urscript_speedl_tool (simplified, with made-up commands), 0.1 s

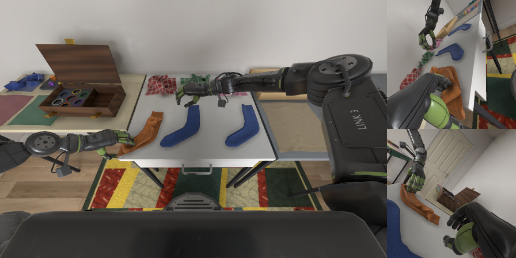R -49 429 445, -53 85 5, -84 -53 8, 21, tips 15 29 124, 21 65 125, 4 65 125, -12 65 122, -27 67 109. L -307 501 241, 13 99 10, -80 17 -58, 93, tips 15 7 124, 21 -101 125, 4 -101 125, -12 -101 122, -28 -100 104. Base. Head 0 55. Camera 1292, 0 82 57, 100 0 0

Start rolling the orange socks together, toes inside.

right: speedl(in_tool([0.000, 0.000, 0.000, 0.00, 0.00, 0.00]), a=5)
right: rq_move(198)
right: set_thumb([0.000, 0.000, 0.000])
right: set_index([0.000, 0.000, 0.000])
right: set_middle([0.000, 0.000, 0.000])
right: set_ring([0.000, 0.000, 0.000])
right: set_little([0.000, 0.000, 0.000])
left: speedl(in_tool([0.000, 0.016, 0.002, 0.03, -0.02, 0.00]), a=5)
left: rq_move(7)
left: set_thumb([0.000, 0.000, 0.000])
left: set_index([0.000, 0.000, 0.000])
left: set_middle([0.000, 0.000, 0.000])
left: set_ring([0.000, 0.000, 0.000])
left: set_little([0.000, 0.000, 0.000])
set_base([0.000, 0.000, 0.00])
set_head([0.00, 0.00])
